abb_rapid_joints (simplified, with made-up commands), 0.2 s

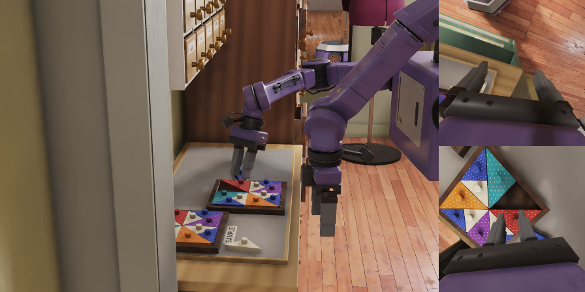R joints 79 48 95 105 -78 -84 -145, 537 -132 67, 23 23 -95, 73 -68 1, 28. L joints 168 17 -6 129 -13 -46 21, 390 310 125, 0 0 -100, 0 100 0, 94. Torso joints 710. Base. Camera 612 1492 666, -1 -95 -31, -100 2 -2
T_ROB_R: MoveAbsJ [79.3,48.4,95.2,105.4,-77.5,-83.9,-145.3], v10, fine, tool0;
T_ROB_R: g_MoveTo 27.6;
T_ROB_L: MoveAbsJ [167.9,17.3,-6.3,128.6,-12.6,-46.0,21.4], v10, fine, tool0;
T_ROB_L: g_MoveTo 94.0;
Set_torso [709.7];
Set_base [0.0,0.0,0.0];

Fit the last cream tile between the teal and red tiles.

T_ROB_R: MoveAbsJ [80.7,42.6,93.8,103.8,-79.2,-83.0,-140.5], v150, fine, tool0;
T_ROB_L: MoveAbsJ [167.9,17.4,-6.4,128.5,-12.7,-46.0,21.3], v10, fine, tool0;
Set_base [0.1,0.0,0.0];
